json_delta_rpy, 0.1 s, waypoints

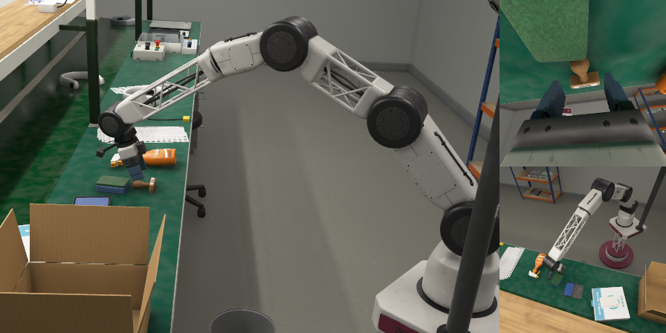R 996 317 62, -25 -24 -94, 70 -71 0, 66. Camera -471 1486 890, 60 -70 -39, -74 -67 6

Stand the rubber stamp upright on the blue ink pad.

{"arm": {"position": {"x": -1.5, "y": -0.1, "z": -22.0}, "rotation": {"roll": 0.1, "pitch": 0.0, "yaw": 0.1}}}
